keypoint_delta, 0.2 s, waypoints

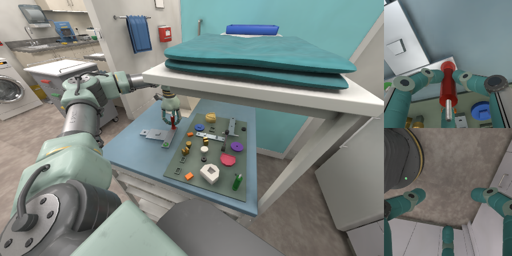R 482 420 -160, 0 100 0, 81 0 -59, 70, tips 0 -43 147, 38 22 147, -37 21 147. L -101 416 545, 0 100 0, 4 0 100, 14, tips 0 15 145, 13 -7 146, -13 -7 146. Base. Head 34 40. Camera 476, 0 65 76, 100 0 0

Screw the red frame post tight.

R500500500504500497497500502t500500500i499500499m500500500 L500499500512501482490501518t500491496i489507493m514506493 B500500500
